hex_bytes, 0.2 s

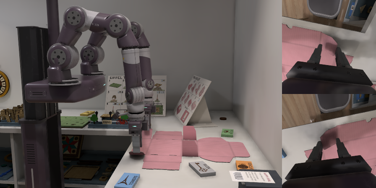R -22 399 1209, 2 100 9, 15 -9 98, 46. L 24 396 1514, 0 100 -8, 16 8 98, 46. Base. Camera 1208, 0 15 99, 100 2 0

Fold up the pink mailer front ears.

80679E82C80080080088980386D836800800800897800800800
